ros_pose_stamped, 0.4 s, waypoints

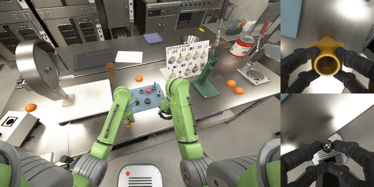R 402 -154 168, 0 0 -100, -34 -94 0, 14, tips 18 -14 146, 18 15 146, -18 5 146, -18 -6 146. L 409 79 102, 0 0 -100, -86 -51 0, 20, tips 19 18 147, 18 -18 147, -18 -17 147, -18 16 147. Base. Head 0 53. Camera 106 -1 771, 60 -1 -80, -1 -100 0
right_pose: {position: {x: 0.4018, y: -0.1537, z: 0.1681}, orientation: {x: -0.985, y: 0.171, z: 0.000, w: 0.002}}
right_gripper: {position: 0.0136}
right_thumb: {thumb_x: 0.0184, thumb_y: -0.0144, thumb_z: 0.1464}
right_index: {index_x: 0.0184, index_y: 0.0152, index_z: 0.1463}
right_middle: {middle_x: -0.0184, middle_y: 0.0052, middle_z: 0.1458}
right_ring: {ring_x: -0.0184, ring_y: -0.0056, ring_z: 0.1460}
left_pose: {position: {x: 0.4092, y: 0.0786, z: 0.1024}, orientation: {x: 0.869, y: -0.494, z: 0.001, w: 0.001}}
left_gripper: {position: 0.0203}
left_thumb: {thumb_x: 0.0185, thumb_y: 0.0178, thumb_z: 0.1469}
left_index: {index_x: 0.0184, index_y: -0.0184, index_z: 0.1470}
left_middle: {middle_x: -0.0184, middle_y: -0.0166, middle_z: 0.1473}
left_ring: {ring_x: -0.0184, ring_y: 0.0162, ring_z: 0.1472}
base: {forward: 0.0000, left: 0.0000, turn_left: 0.000}
head: {pan: -0.009, tilt: 0.921}

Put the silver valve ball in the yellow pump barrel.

right_pose: {position: {x: 0.4020, y: -0.1535, z: 0.1681}, orientation: {x: -0.985, y: 0.171, z: 0.000, w: 0.001}}
right_gripper: {position: 0.0004}
right_thumb: {thumb_x: 0.0184, thumb_y: -0.0033, thumb_z: 0.1419}
right_index: {index_x: 0.0184, index_y: -0.0022, index_z: 0.1394}
right_middle: {middle_x: -0.0184, middle_y: -0.0093, middle_z: 0.1389}
right_ring: {ring_x: -0.0184, ring_y: 0.0094, ring_z: 0.1387}
left_pose: {position: {x: 0.4090, y: 0.0786, z: 0.1049}, orientation: {x: 0.869, y: -0.494, z: 0.000, w: 0.001}}
left_gripper: {position: 0.0014}
left_thumb: {thumb_x: 0.0185, thumb_y: 0.0096, thumb_z: 0.1439}
left_index: {index_x: 0.0184, index_y: -0.0062, index_z: 0.1425}
left_middle: {middle_x: -0.0184, middle_y: -0.0045, middle_z: 0.1423}
left_ring: {ring_x: -0.0184, ring_y: 0.0047, ring_z: 0.1419}
base: {forward: -0.0002, left: 0.0000, turn_left: 0.000}
